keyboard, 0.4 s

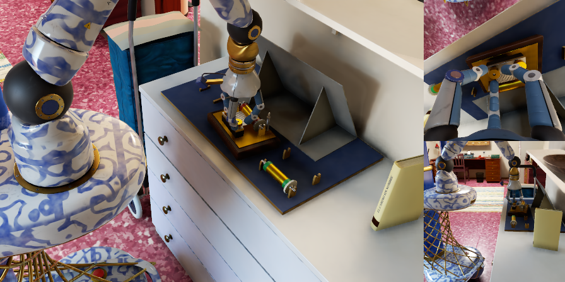R 82 715 902, 1 100 1, 38 -1 92, 29, tips 0 -22 147, 19 11 147, -20 11 147. Base. Camera 801, 2 66 75, 100 -3 0

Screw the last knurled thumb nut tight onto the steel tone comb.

> q46 x1
